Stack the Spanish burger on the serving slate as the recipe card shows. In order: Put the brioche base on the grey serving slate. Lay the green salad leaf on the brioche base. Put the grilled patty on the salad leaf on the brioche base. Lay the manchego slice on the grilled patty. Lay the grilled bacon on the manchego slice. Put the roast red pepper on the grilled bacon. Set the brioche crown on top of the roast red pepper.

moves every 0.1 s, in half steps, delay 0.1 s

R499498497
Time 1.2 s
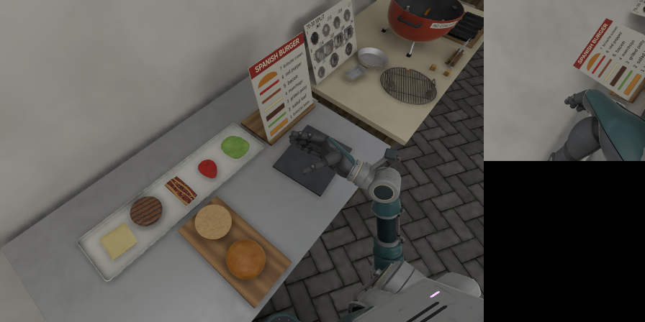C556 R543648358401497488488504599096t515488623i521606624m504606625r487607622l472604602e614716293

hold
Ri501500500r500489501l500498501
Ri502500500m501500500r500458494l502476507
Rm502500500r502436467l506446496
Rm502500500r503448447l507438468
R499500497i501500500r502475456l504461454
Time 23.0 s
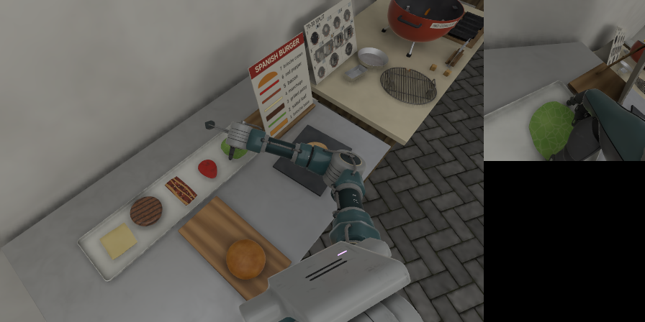C556 R502717415486599504532501595073t515488623i515606623m506544574r490540566l478539559e579671358

hold
hold
R499504497t500508502i499492502
R499506497t500513502i499485502
Rt500517502i500482502
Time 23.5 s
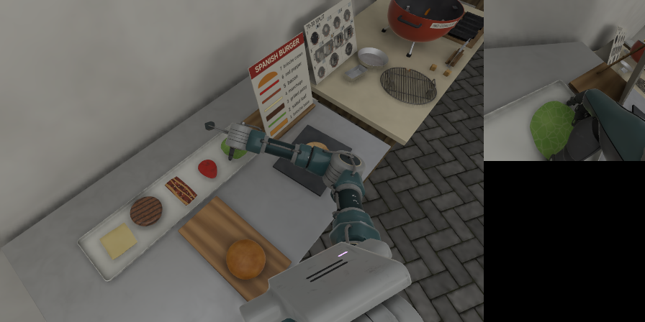C556 R502717415486599504532500595069t515490623i515603624m506544574r490540566l478539559e579671358

Rt500515501i500483501
Rt500513501i500485501
Rt500513500i500485501
Rt500514500i500485501
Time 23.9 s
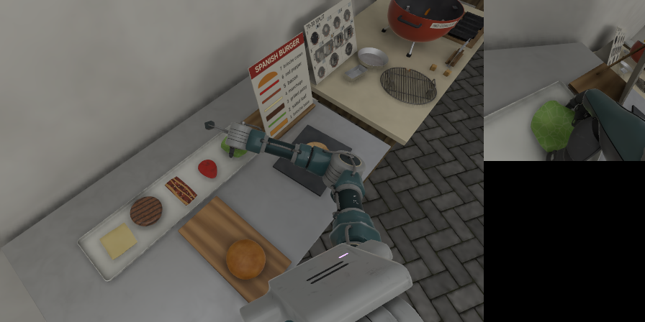C556 R502716415486599504532500595051t515501624i514590625m506544574r490540566l478539559e579671358

Rt500514500
Rt500513500i501488500
Rt500512500i501489500
Rt500512500i501489500
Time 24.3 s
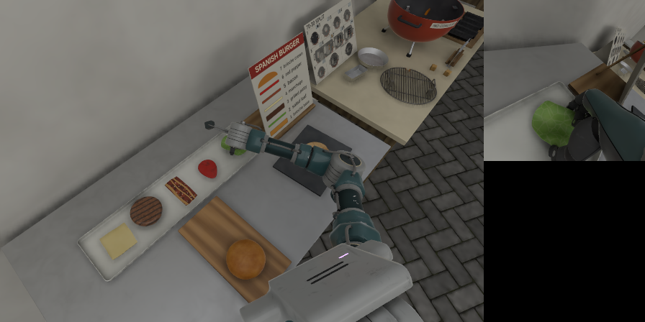C556 R502716415486599504532500595037t515511624i514581626m506544574r490540566l478539559e579671358

Ri500488500
Rt500510500i500488500
Rt500510500i500487500
Rt500510500i501484499
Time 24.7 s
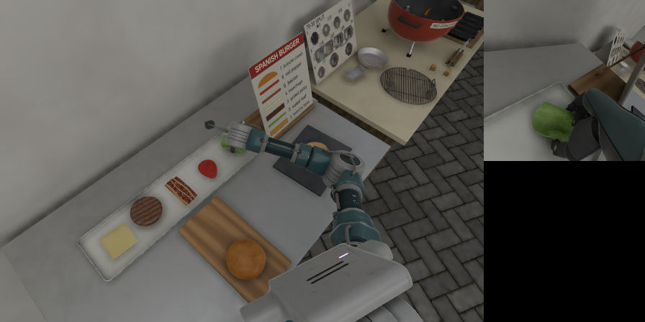C556 R502716415486599505532500595025t515520625i514576626m506544574r490540566l478539559e579671358

Rt500511500i501482499
Rt500511500i501487499
Rt500511500i501490499
Rt500504499i501493498
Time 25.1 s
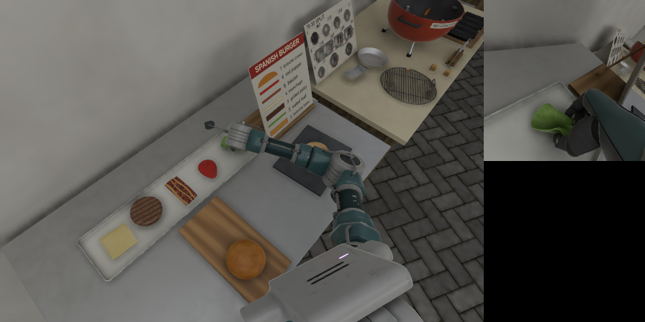C556 R501716414486599504531501595007t515530625i515561626m506544574r490540566l478539559e579671358

Rt501512496i502485495m500500498r500500498l501500498
Rt503520492i504479492m501500497r500500497
Rt503522492i504481492l501501497
Rt502518494i502487494m500500497r500500497
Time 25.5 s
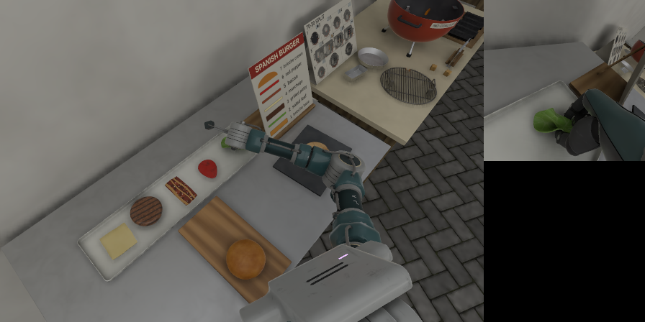C556 R502716414486599503531501595000t516535623i519549623m507544571r490540563l479539557e579671358

Ri501487494m500500497r500500497l500500498
Rm500500497l500500498
Ri502486494m500500497r500500497l500500498
Rm500500497l500501498
